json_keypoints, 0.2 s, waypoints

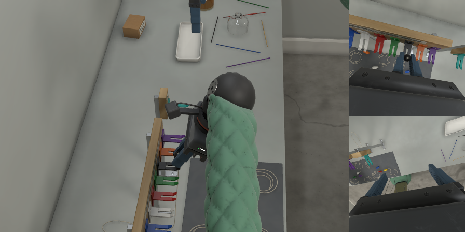R 685 -322 394, 0 0 -100, 0 -100 0, 110. L 691 35 280, 50 1 -87, 1 -100 0, 16. Camera 559 822 1192, 12 -70 -70, -99 -13 -4
{"right": {"points": [685.5, -321.7, 514.0, 685.2, -256.5, 394.1, 685.2, -386.5, 394.0]}, "left": {"points": [631.5, 34.8, 383.8, 691.4, 17.5, 279.7, 691.1, 53.5, 279.8]}}

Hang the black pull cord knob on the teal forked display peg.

{"right": {"points": [684.8, -321.6, 514.4, 684.7, -256.6, 394.4, 684.7, -386.6, 394.4]}, "left": {"points": [602.4, 28.9, 384.6, 662.1, 15.1, 280.4, 661.9, 44.3, 280.5]}}
